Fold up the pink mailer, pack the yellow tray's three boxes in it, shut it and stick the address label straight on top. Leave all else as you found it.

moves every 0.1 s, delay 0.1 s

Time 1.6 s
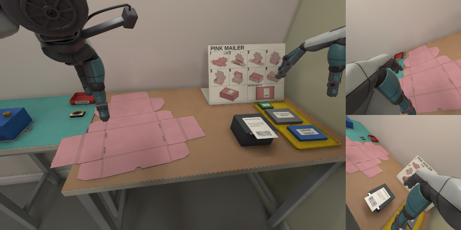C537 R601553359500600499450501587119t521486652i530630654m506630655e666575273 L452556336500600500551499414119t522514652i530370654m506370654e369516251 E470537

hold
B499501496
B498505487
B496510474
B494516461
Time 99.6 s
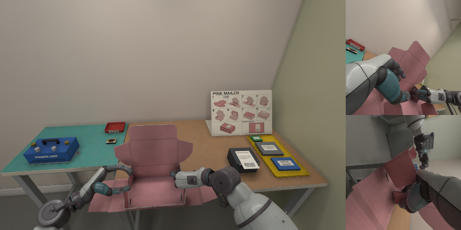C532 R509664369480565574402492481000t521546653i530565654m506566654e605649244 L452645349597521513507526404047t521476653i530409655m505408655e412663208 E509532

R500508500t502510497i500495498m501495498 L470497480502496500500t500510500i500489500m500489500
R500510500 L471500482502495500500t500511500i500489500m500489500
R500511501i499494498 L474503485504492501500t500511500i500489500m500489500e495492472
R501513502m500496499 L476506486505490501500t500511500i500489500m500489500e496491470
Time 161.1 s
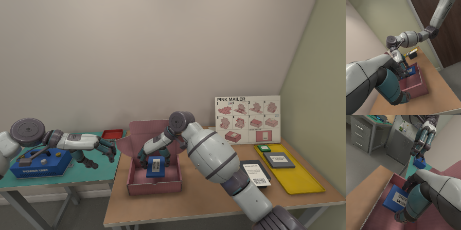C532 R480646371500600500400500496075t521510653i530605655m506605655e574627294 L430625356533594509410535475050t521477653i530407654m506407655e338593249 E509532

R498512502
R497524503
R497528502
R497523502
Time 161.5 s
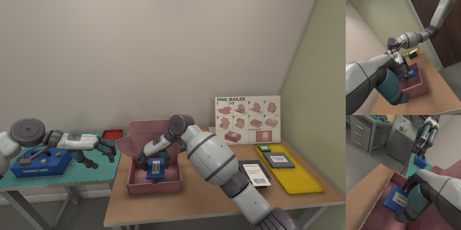C532 R480651371500600500400500496075t521510653i530605655m506605655e573629293 L430625356533594509410535475050t521477653i530407654m506407655e338593249 E509532

R498521501
R499519500
R500517500
R500515500
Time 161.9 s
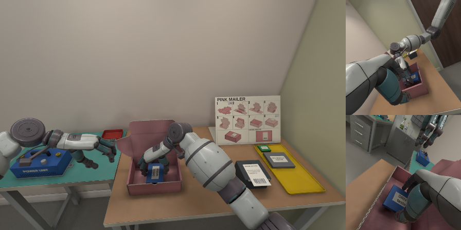C532 R479661372500600500400500496075t521510653i530605655m506605655e572631291 L430625356533594509410535475050t521477653i530407654m506407655e338593249 E509532

R500511500
R501509500
R501507500
R500505500
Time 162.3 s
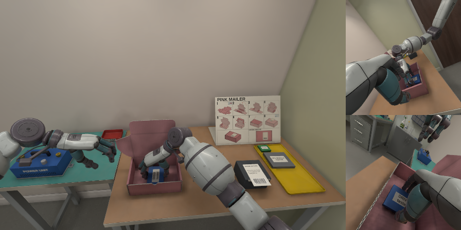C533 R479666372500600500400500496075t521510653i530605655m506605655e571633290 L430625356533594509410535475050t521477653i530407654m506407655e338593249 E509532

R500503500
R500503500
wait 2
R500502500t500504500i500498500m500499500
R500501500t500501500i500501500m500500501
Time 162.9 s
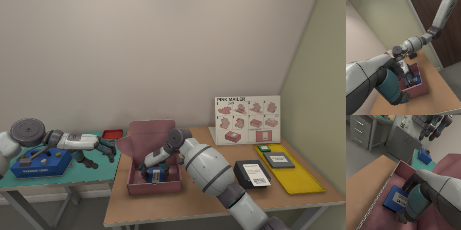C532 R479667372500600500400500496075t521509653i530605655m506604655e571633289 L430625356533594509410535475050t521477653i530407654m506407655e338593249 E509532

Rt500499500m500501500
Ri500501500m500501500
R500499500t500499500i500501500m500501500
R500495500t500499500i500502500m500502500
R500488500t500495500i500505500m500505500
R500481500t500498500i500502500m500503500
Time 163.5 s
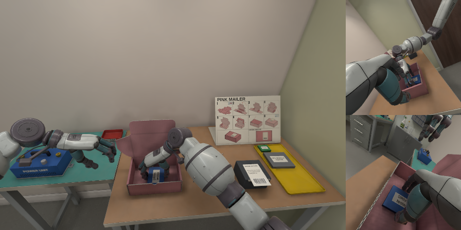C533 R479666372500600500400500496080t521507653i530607655m506607655e571633289 L430625356533594509410535475050t521477653i530407654m506407655e338593249 E509532

R501474500t500496500i500504500m500504500
R502467499t500494500i500506500m500506500
R506461497t500491500i500509500m500509500
R509460495t500490500i500510500m500511500
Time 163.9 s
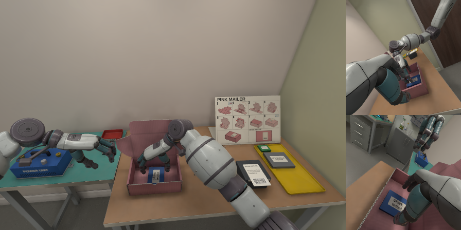C533 R480653371500600500400500496093t521501653i530614655m506614655e572630292 L430625356533594509410535475050t521477653i530407654m506407655e338593249 E509532

R515470495500504500500t500492500i499509500m500510500
R521483496500508499500
R531492496500510499500
R540493498501511499500
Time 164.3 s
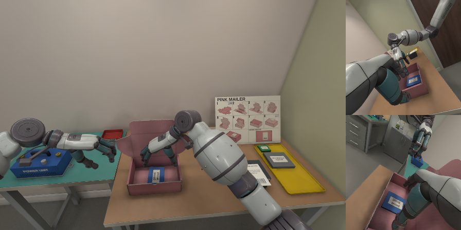C532 R487642369501600501400501504114t521491653i530625655m506625655e579628292 L430625356533594509410535475050t521477653i530407654m506407655e338593249 E509532

R548495499501512499500
R552497499501512499500
R553497501501511499500
R553498502501511498500
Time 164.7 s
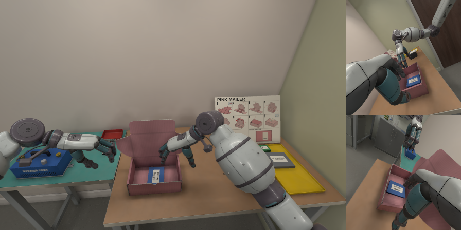C532 R509640369502600503402502522114t521491653i529625655m506625655e593630284 L430625356533594509410535475050t521477653i530407654m506407655e338593249 E509532

R552499503501512498500
R550499505501513498500
R550500506501514498500
R550500507502516498500
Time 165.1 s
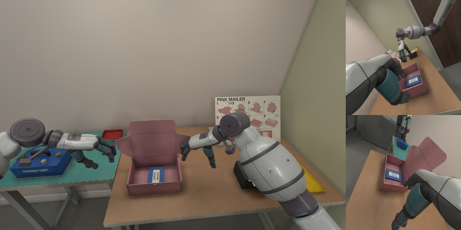C532 R534639371506600504410504543114t521491653i529625655m506625655e610629274 L430625356533594509410535475050t521477653i530407654m506407655e338593249 E509532

R551500508502516498500
R551500509502516498500
R552499511502516498500
R552500511502516498500
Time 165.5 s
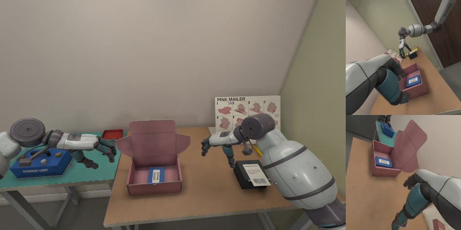C532 R557639375509599505423504564114t521491653i529625655m506625655e619627266 L430625356533594509410535475050t521477653i530407654m506407655e338593249 E509532

R552501511502516498500
R552500512502516498500
R552499513502515498500
R551500512502515498500e509497492
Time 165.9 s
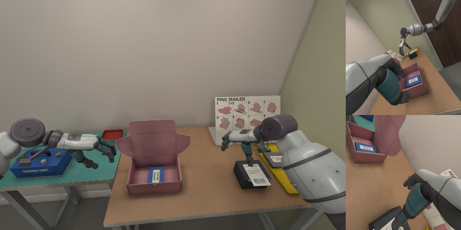C532 R577639380512599504439504579114t521491653i529625655m506625655e625626261 L430625356533594509410535475050t521477653i530407654m506407655e338593249 E509532

R551501512502516497500
R551500513502516497500
R551499513502516498500
R549500513502517498500
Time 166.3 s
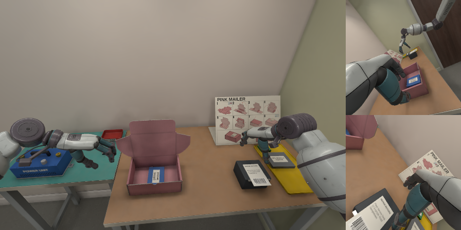C532 R600639385515599503459503591114t521491653i529625655m506625655e629624258 L430625356533594509410535475050t521477653i530407654m506407655e338593249 E509532

R548500513502517497500
R547501512502516497500
R546504511502513498500
R545508511502510498500
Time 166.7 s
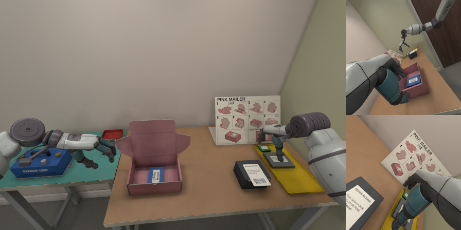C532 R621640391518598501483502599114t521491653i529625655m506625655e631621258 L430625356533594509410535475050t521477653i530407654m506407655e338593249 E509532

R545514511502507498500
R542521511501506498500
R535524510501506499500
R527524510501505499500
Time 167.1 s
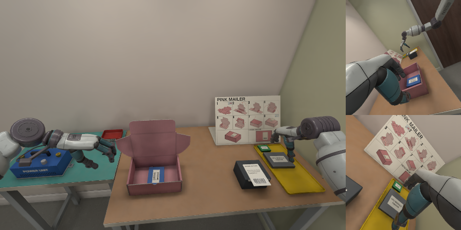C532 R641647395520598500495501600114t521491653i529625655m506625655e632619259 L430625356533594509410535475050t521477653i530407654m506407655e338593249 E509532

R520523509
R515521509
R510521507
R506520506
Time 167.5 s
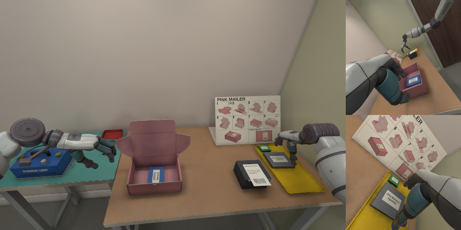C532 R650657399520598500498500600114t521491653i529625655m506625655e630620262 L430625356533594509410535475050t521477653i530407654m506407655e338593249 E509532

R503513503
hold
hold
hold
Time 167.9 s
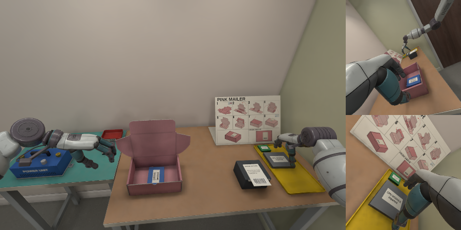C532 R650661400521598500498500600114t521491653i529625655m506625655e629620262 L430625356533594509410535475050t521477653i530407654m506407655e338593249 E509532

Rt500501500m500499500
R499502500t500502501i500498501
R498504501t500500499i500499500
R497505501t500499500
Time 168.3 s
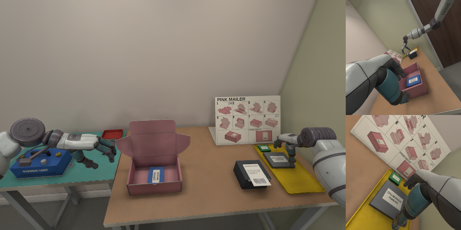C532 R650661400521598500498500600111t521493654i529623655m506624655e629621262 L430625356533594509410535475050t521477653i530407654m506407655e338593249 E509532

R498504500
R499505500
R499505500t500501500
R499505500
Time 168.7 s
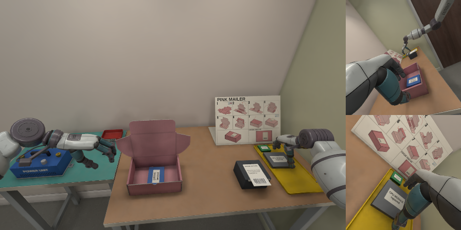C532 R650663400521598500498500600113t521491653i529624655m506624655e628621262 L430625356533594509410535475050t521477653i530407654m506407655e338593249 E509532

R500505500
R500505500
R500505500
R500505500
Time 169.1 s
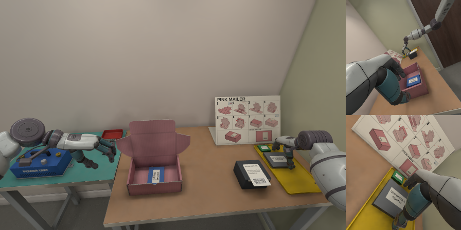C532 R649666400521598500498500600112t521492653i529624655m506624655e628622262 L430625356533594509410535475050t521477653i530407654m506407655e338593249 E509532

R500505500
R500506500
R500505500
R500503500
